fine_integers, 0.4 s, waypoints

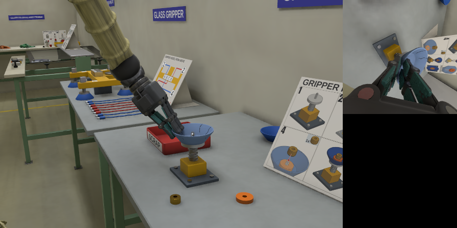R 734 -86 141, 56 -27 -78, 70 -34 62, 9. Camera 585 -1044 458, 14 95 -27, 99 -15 -3
73367,-8554,14102,21488,13459,4778,915

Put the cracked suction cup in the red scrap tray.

73326,-8321,16930,21510,13413,4757,9
